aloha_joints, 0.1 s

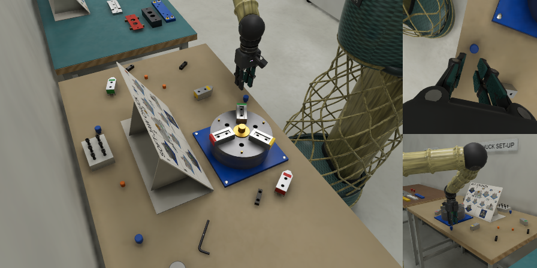R joints 97 26 59 120 80 63 -12, 549 3 80, 0 0 -100, 96 29 0, 28. Torso joints 801. Base. Camera 866 880 832, -11 -64 -76, -99 16 1
[1.689, 0.458, 1.027, 2.102, 1.405, 1.092, -0.209, 0.25, 0.801, 0.000, 0.000, 0.000]

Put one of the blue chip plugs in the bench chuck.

[1.685, 0.451, 1.027, 2.099, 1.403, 1.091, -0.205, 0.30, 0.801, 0.000, 0.000, 0.000]
